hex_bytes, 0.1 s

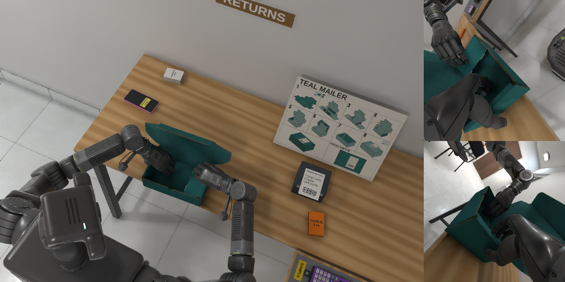R 51 1395 702, -10 85 51, -90 -30 32, 36, tips 15 23 124, 21 75 125, 4 73 125, -13 71 122, -28 73 110. L -133 1433 761, -5 97 25, -90 -15 40, 73, tips 15 -2 125, 19 -89 125, 4 -90 125, -13 -85 122, -27 -87 109. Base. Camera 2257, 4 85 53, 100 -5 0

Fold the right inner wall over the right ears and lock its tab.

80F7FE8318B77A278EC878008008008008008008008008008008008008008008008008008008008008003BE8008008008008008007F380C80080082D7F38008167FF800800800
